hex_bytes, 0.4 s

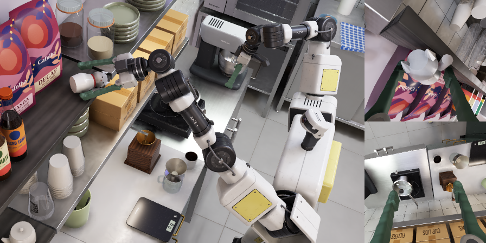R 436 1321 1538, -16 99 6, -38 -1 -93, 124. L -153 993 1052, -92 39 -6, 20 34 -92, 89. Camera 1923, 11 73 68, 99 -15 0

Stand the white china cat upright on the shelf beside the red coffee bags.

7FE80680080080080000082281B8118148347FD783
